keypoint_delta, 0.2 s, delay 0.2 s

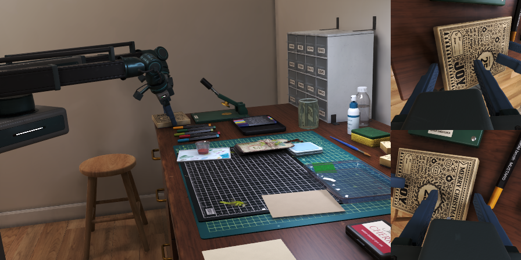R -116 345 1554, 19 88 44, 32 37 -87, 57. L -139 342 1681, 11 86 -49, 18 -50 -84, 57. Camera 381, -2 25 97, 100 7 0

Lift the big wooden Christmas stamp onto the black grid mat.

R497500514 L502500486501500500501500499
